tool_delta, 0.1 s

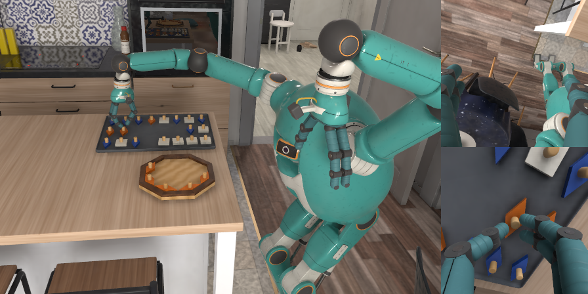R -360 654 1369, -4 100 -3, -82 -5 -56, 13, tips 0 -16 145, 12 14 147, -12 14 147. L 207 381 652, 0 100 0, -34 0 94, 126, tips 0 75 145, 12 -74 147, -12 -74 147. Base. Camera 702, 2 48 88, 100 -3 0

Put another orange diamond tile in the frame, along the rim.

R501500510500500500491t500504500i500495500m500496500 B500500500
